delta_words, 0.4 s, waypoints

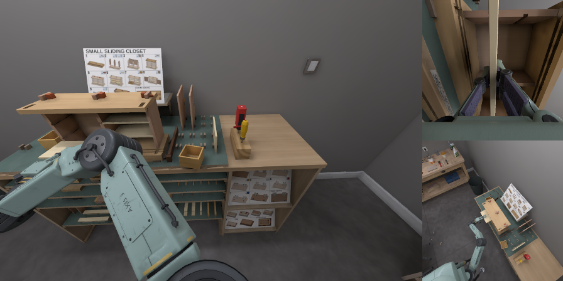R -562 382 426, -4 2 100, 1 -100 2, 8. Base. Camera 508, 0 60 80, 100 0 0

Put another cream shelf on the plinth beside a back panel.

R left 9 down 1 away 10 tipaway 2 tipright 1 close 8 B500500500
